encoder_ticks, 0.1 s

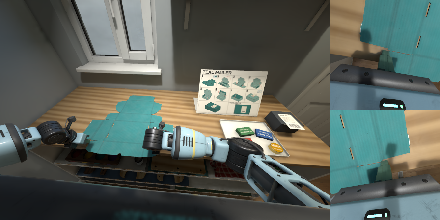R joints 66 3 -86 95 35 -96 87, 396 64 15, 38 -3 -92, 0 -100 3, 0. L joints 53 84 -72 111 60 -48 37, 391 470 15, 37 1 -93, 0 -100 -1, 0. Torso joints 514. Base. Head 5 43. Camera 99 7 564, 73 6 -68, 9 -100 0
2799,2079,1070,3130,2451,959,3040,0,2650,3007,1228,3317,2734,1496,2474,0,514,0,0,2048,2105,2537

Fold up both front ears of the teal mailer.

2798,2077,1070,3127,2449,967,3040,0,2655,3025,1236,3316,2799,1521,2437,0,513,0,0,2048,2105,2537
